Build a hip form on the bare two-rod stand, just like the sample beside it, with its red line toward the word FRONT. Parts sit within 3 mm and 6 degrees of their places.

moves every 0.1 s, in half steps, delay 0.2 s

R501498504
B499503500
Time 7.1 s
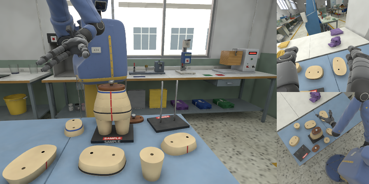C517 R430514402499537407403523511152t500408677i515590678m485590678e395384460

B498511500
B495521500
R509494505 B492531500
B490541500
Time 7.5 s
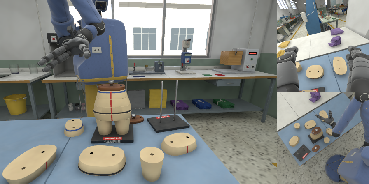C517 R432515403499537407403523511152t500408677i515590678m485590678e397384461

B489550500
B487556500
B486561500
B485564500
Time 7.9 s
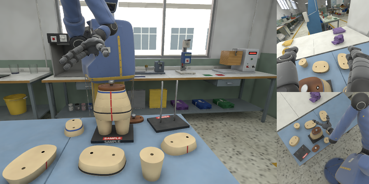C517 R449514414499537407403523510152t500408677i515590678m485590678e412383471

B485566500
B485565500
B486563500
B487558500
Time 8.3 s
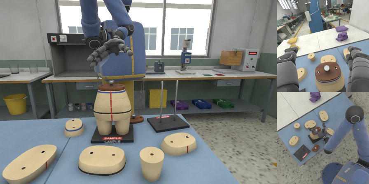C517 R469514428499537407403523511152t500408677i515590678m485590678e435384486

B488552500
B489544501
B492535500
B494525500
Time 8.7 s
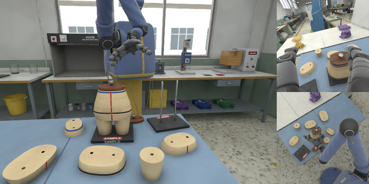C517 R493514443498537407403523511152t500408677i515590678m485590678e455384500

B497514500
hold
hold
hold
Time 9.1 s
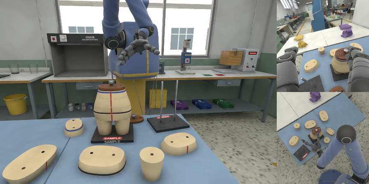C517 R501514449498537407403523511152t500408677i515590678m485590678e465384506

R502496506
hold
hold
hold
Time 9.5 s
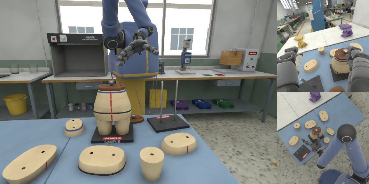C517 R500515448499537407403523511152t500408677i515590678m485590678e465384507

hold
R501476494t500503500i500497500m500497500e478480520
R503458482t500512500i500489500m500489500e460462540
R510464458i500489500m500489500e439480513
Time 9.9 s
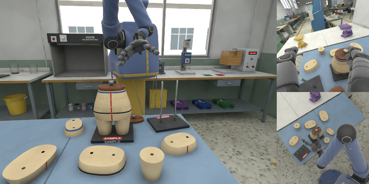C517 R500514448499537407403523511152t500408677i515590678m485590678e465384507

R513486433t500510499i500490499m500490499e428514471
R512512413t500507499i500490499m500490499e434538443
R511530409503498500500t500506500i500496500m500496500e433562426
R513542415504498502500t500502500e433570420
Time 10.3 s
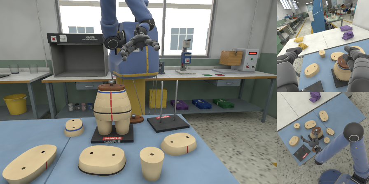C517 R502508439498537407403523511134t500421677i515577678m485577678e456380510

R512548419505496503500t500501502i500495501m500495501e441570430
R514554422508494507500t500498500i500498500m500498500e433580426
R515560426509494505500t500502500i500498500m500498500e404612410
R512566426509492505500t500513501i500492501m500492501e384642404
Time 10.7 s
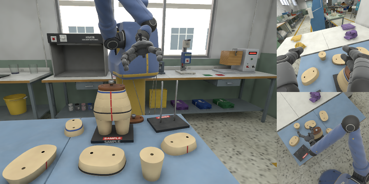C517 R505519417498540409403520511123t500426678i515570679m485570679e445392495

R508572427511492507500t500502500i500499500m500499500e386652412
R508572430511492507500t500506500i500495500m500495500e405642430
R511572434511492507500t500495499i500504499m500504499e430622448
R512574439512492508500e443614458
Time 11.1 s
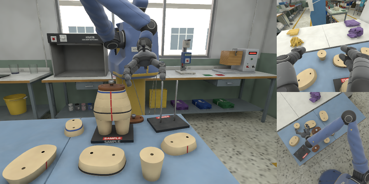C517 R507532403499547412401514509111t500433678i515566679m485566679e427417477

R512576439513492507500t500496499e451610465
R508580440512490506500e467592472
R506582441509490505500i500501500m500501500e471596474
R507580445509492505500e481592477
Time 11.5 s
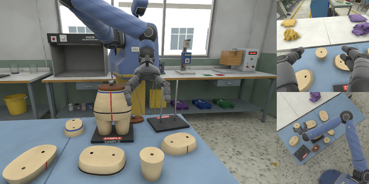C517 R509548388499555417400507506119t500428677i515569678m485569678e418440468

R507582448509492505500e498572481
R509574457507492502500e503560485
R508566465504494502500e492576486
R504554476504496502500e491570489
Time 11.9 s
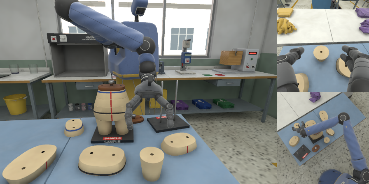C517 R511569374500562422400501500119t500428677i515570678m485570678e417457463

R500544484
R501524494
R501508502500498500500
hold
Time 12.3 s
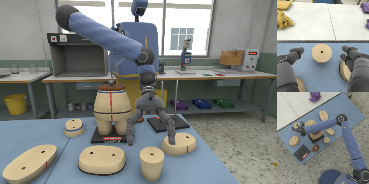C517 R511579369501564423400500499119t500428677i515570678m485570678e417468461

hold
hold
hold
R503496503
R502494506
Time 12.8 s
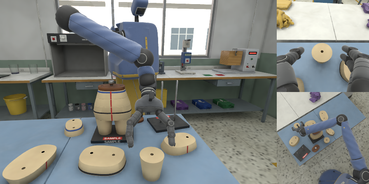C517 R511580368502564423400500498119t500428677i515570678m485570678e417469461

R502494506
hold
R503496503
hold
R501506502t500507500i500493500m500493500
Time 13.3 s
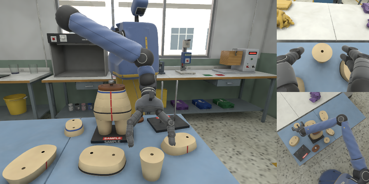C517 R512580369502564423400500498119t500428677i515570678m485570678e417469461

R501528494t500513500i500488500m500488500
R500546487i500488500m500488500
R500552484i500488500m500488500
R501548489t500503500i500488500m500488500
R501534494t500504500i500488500m500488500
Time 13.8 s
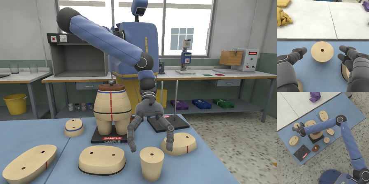C517 R511586367501564423400500498098t500439677i515560678m485560678e418472460

R502520499t500507500i500488500m500488500
R500508500t500509500i500488500m500488500
Rt500510500i500499500m500488500
R501498502t500499500i500503500m500488500
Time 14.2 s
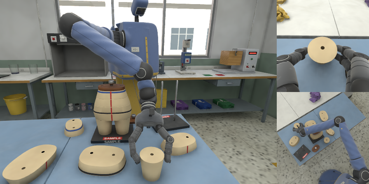C517 R511595365501564423400500498079t500444677i515546678m485545678e420477459

Rt500503500i500496500m500499500
Rt500512499i500489499m500493498
Rt500522497i500483497m500487496
Rt500525496i500483496m500484496
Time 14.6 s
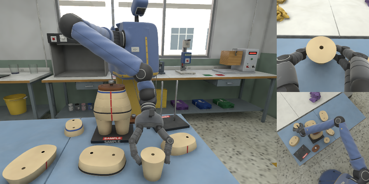C517 R511595365502564423400500498073t500446677i515544678m485538679e420478459

Rt500525496i500482496m500483496
R501488504m500482496
R502466509
R504438515
R507420528e488460507
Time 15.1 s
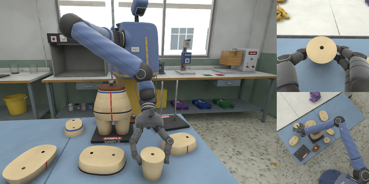C517 R511595365502564423400500498069t500449676i515541678m485539678e420477459

R510412541e491454508
R512406547e492452509
R513406551e493452511
R514406558e498452510
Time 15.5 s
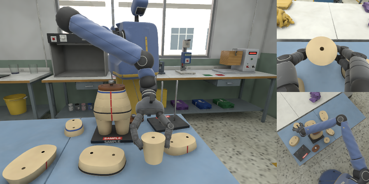C517 R513580370502564423400500497067t500450676i515540678m485538678e417469460

R515408563e500452510
R516412564e503454510
R517414566e504452512
R517416571501498502500e506450513
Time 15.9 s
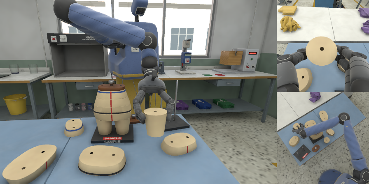C517 R515561382502564423400500497067t500450676i515540678m485538678e415457463

R518418573501496502500
R518420576501494502500
R517424579501492502500
R518430583500490500500
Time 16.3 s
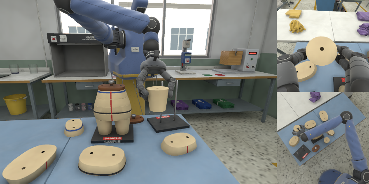C517 R518545394504564423400501496067t500450676i515540678m485538678e415446466

R519436587500490500500e495456519
R522442590501488502500e498456520
R523450595501488502500e506446523
R522460598501488502500e515430531
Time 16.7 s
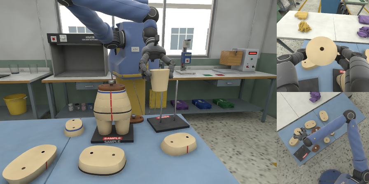C517 R521530411509564424401501489067t500450676i515540678m485538678e413436471

R524468599501488502500e523424535
R525480604501488502500e539408545
R522496600501490502500e554402551
R520512589501492502500e553436534
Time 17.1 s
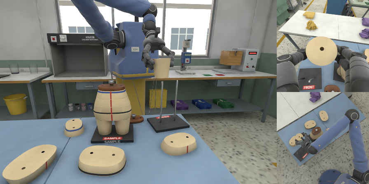C517 R526520433517564425402500478067t500450676i515540678m485538678e417421477

R517524571501494502500e542480507
R510534544503496500500e530508489
R505532522e516516485
R502520512
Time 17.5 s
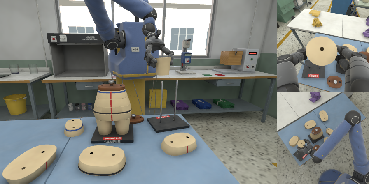C517 R530522452521564426404500472067t500450676i515540678m485538678e429406485

R503502507500498500500
R504494505
hold
R503498503501500502500
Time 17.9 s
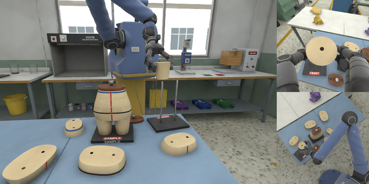C517 R530527454522564427404500471067t500450676i515540678m485538678e432407483

R504502502504500505500
R506506501507500505500
R506508501508500507500
R504506502508500507500
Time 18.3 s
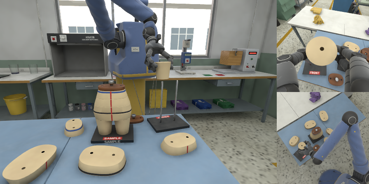C517 R531527455522565427404500471067t500450676i515540678m485538678e432408483

R504504502
R503506503
R501508504
R501508504
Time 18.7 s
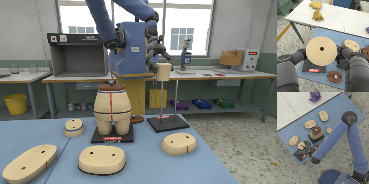C517 R532529454519570431404497471067t500450676i515540678m485538678e432409482

R501508504
hold
hold
R503496503
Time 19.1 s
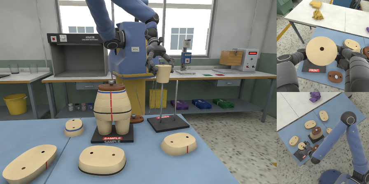C517 R531532454519570431404497471067t500450676i515540678m485538678e433410481

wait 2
R503500503
R503516503
R503536503e512524483
R503552503
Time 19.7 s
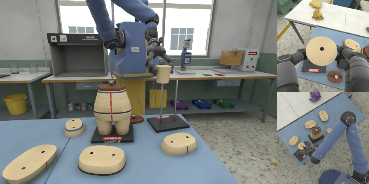C517 R532532454519570431404497471067t500450676i515540678m485538678e434410481

R503562503
R501574504
R501584504e530562463
R503594503e535568464
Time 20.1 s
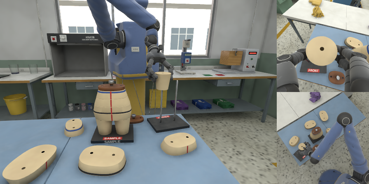C517 R532541454519570431404497471067t500450676i515541678m485538678e439416477

R503598503e534578462
R503598503e530582463
R503594503e526580466
R502584506e523576471
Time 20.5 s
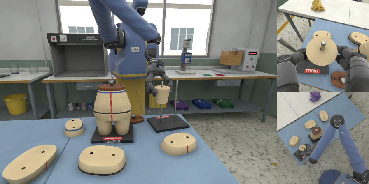C517 R531563454519570431404497471067t500450676i515541678m485539678e448430470

R501572504e514568476
R501560504e505560481
R503548503e504546486
R503536503
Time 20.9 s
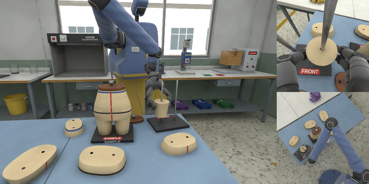C517 R531582454519570431404497471067t500450676i515541678m485539678e455445464

R501524504
R503512503
hold
hold
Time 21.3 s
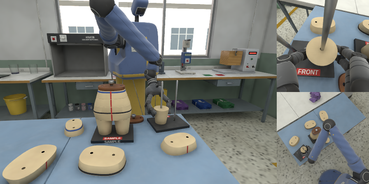C517 R531591454519570431404497471067t500450676i515541678m485539678e458453462

R503496503t500517498i500486498m500485497
Rt500506500i500495500m500495500
Rt500499500i500501500m500501500
Rt500498500i500502500m500502500
Rt500497500i500503500m500503500
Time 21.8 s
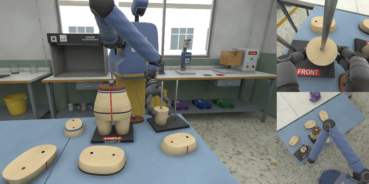C517 R531592454519570431404497471069t500450676i515542678m485540678e457453462

Rt500496500i500503500m500503500
Rt500489500i500515500m500517500
Rt500487500i500517500m500520500
Rt500492500m500515499
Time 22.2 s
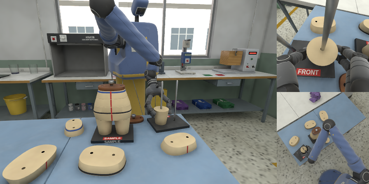C517 R532592454519570431404497471077t500446676i515546678m485544678e458453462

Rt500498500m500506499
R499494506t500499500i500504500m500503500
R495482519500502500500t500492500i500509500m500509500
R489468537500504500500
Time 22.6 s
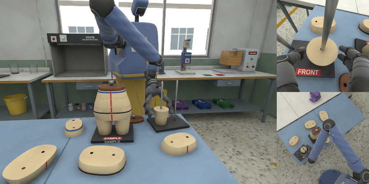C517 R532591454519570431404497471103t500436677i515561678m485561678e457453462

R480456555503514500500
R473448565503524500500e588440532
R467450568503532500500e621414554
R462454561503536503500e630396575
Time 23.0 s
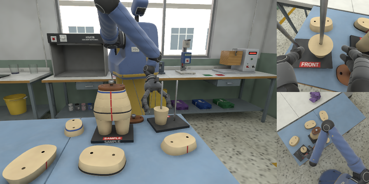C517 R528585462515571431403499477119t500428677i515569678m485570678e463447464

R456460556503538503500e620396585
R452466552504540502500e596406584
R450472546506540501500e566424572
R449476541506538501500e544432564
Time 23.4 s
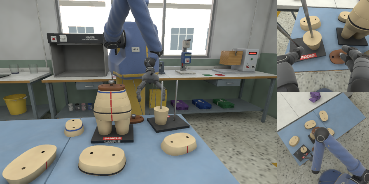C517 R520577474500572431400499499120t500428677i515570678m485570678e489427479

R446478536506538501500e518450545
R444478532506538501500e489466519
R439482526506538501500e466478499
R434486520504538499500e454482491
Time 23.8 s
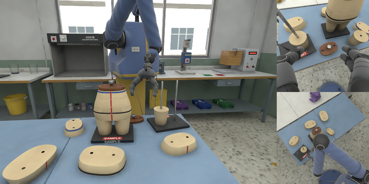C517 R507571483481575436404500529120t500428677i515570678m485570678e500413493

R428488512506538498500e438486483
R421488504506538498500e410498465
R414492492503536497500e391508454
R407498480503532497500e386510461
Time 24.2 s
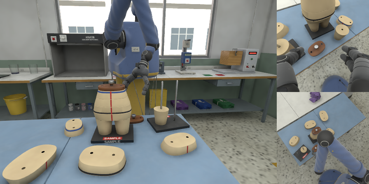C517 R494569486468577445414500551120t500428677i515570678m485570678e491408492

R405502471502522499500e390506468
R407504464501510502500
R417510461e383532463
R425514461498502501500e367554456
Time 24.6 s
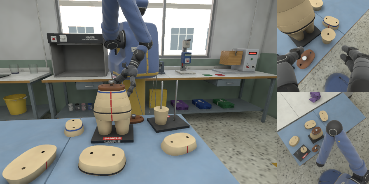C517 R471569481458579456428500569120t500428677i515570678m485570678e468409484

R432522460e368570455
R440530461e381576460
R458532470e415570468
R475532482e449560475
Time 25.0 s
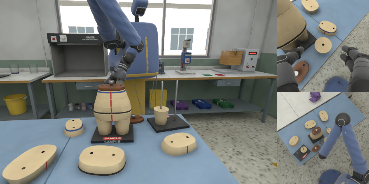C517 R455574472457579457429500570120t500428677i515570678m485570678e440418476

R491522492e476540483
R499508498498498501500
hold
hold
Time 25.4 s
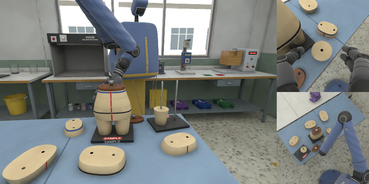C517 R450580467457579456429500570120t500428677i515570678m485570678e428429471

R499520498t500504500i500499500m500498500e490530488
R496544495t500512500i500491500m500489500e486556476
R492554493t500513500i500489500m500487500e487566474
R494550492i500489500m500487500e485562479
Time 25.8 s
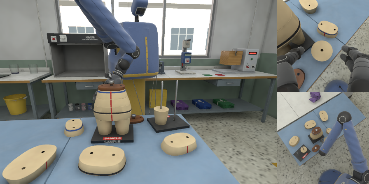C517 R449583467457579456428500570116t500430677i515569678m485569678e428431470

R496538498t500504500i500489500m500487500e486550483
R498524501t500503500i500489500m500488500
R500512503t500505500i500489500m500488500
R501504502t500508500i500488500m500488500
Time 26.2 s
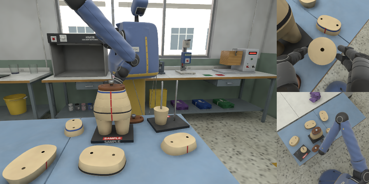C517 R448593465457579456428499570089t500441677i515554678m485552678e427444465

R501500502t500509500i500488500m500488500
Rt500512500i500488500m500501500
Rt500504500i500498500m500498500
Rt500512498i500492498m500491498
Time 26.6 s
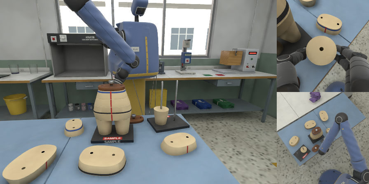C517 R448595465457579456428500570072t500447677i515543678m485540678e427446464

Rt500520497i500485496m500483497
Rt500522496i500482496m500482496
R503492503t500524496i500481496m500481496
R507472505
R513448510t500523496e501452517
R528426516e524424527
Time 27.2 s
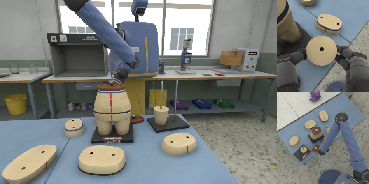C517 R448595465457579456428500570069t500450676i515542678m485540678e427446464

R540416521e547402536
R551410525e548404541
R559410525e542410543
R563412524e559398558
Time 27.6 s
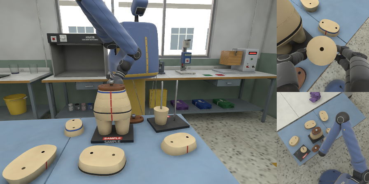C517 R453581468458579455428500569069t500450676i515542678m485539678e433430470

R566414524e561400563
R573414526e545418559
R574418525e531434552
R576420521e544424567
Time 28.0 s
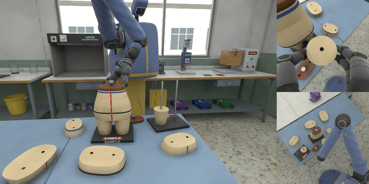C517 R464565472457579455428500569069t500450676i515542678m485539678e447408482

R579422518500500500500e557416580
R583424517e549432574
R587426515e534452555
R589432508e531464545
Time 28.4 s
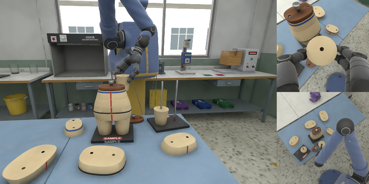C517 R479548477457579455428500569069t500450676i515542678m485539678e458391497

R589436502e534472539
R594442496e540480534
R597448493e558472553
R600454486e573470565
